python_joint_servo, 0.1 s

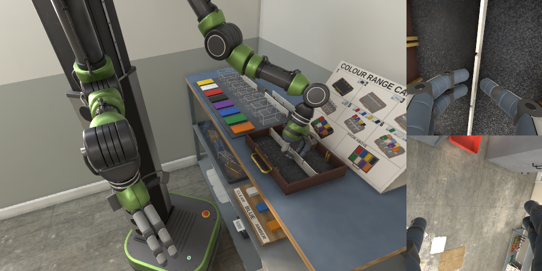R joints 47 -23 126 -2 -109 -13, 294 -427 173, 46 -31 -83, 69 -47 56, 126, tips 0 -75 146, 12 74 147, -12 74 147. L joints -15 28 47 23 -94 50, 570 71 45, 13 12 -98, -78 -60 -18, 15, tips 0 17 145, 12 -16 147, -12 -16 147. Torso joints 816. Base. Camera 513 -628 643, -31 73 -60, 94 33 -9
right.servo_j([0.817, -0.398, 2.200, -0.027, -1.905, -0.228])
right.gripper.move(0.126)
right.move_thumb(0.000, -0.075, 0.146)
right.move_index(0.012, 0.074, 0.147)
right.move_middle(-0.012, 0.074, 0.147)
left.servo_j([-0.256, 0.492, 0.812, 0.393, -1.642, 0.874])
left.gripper.move(0.015)
left.move_thumb(0.000, 0.017, 0.145)
left.move_index(0.012, -0.016, 0.147)
left.move_middle(-0.012, -0.016, 0.147)
torso.move(0.816)
base.move(0.000, 0.000, 0.000)

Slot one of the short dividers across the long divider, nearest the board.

left.servo_j([-0.256, 0.475, 0.875, 0.395, -1.684, 0.892])
left.move_thumb(0.000, 0.016, 0.145)
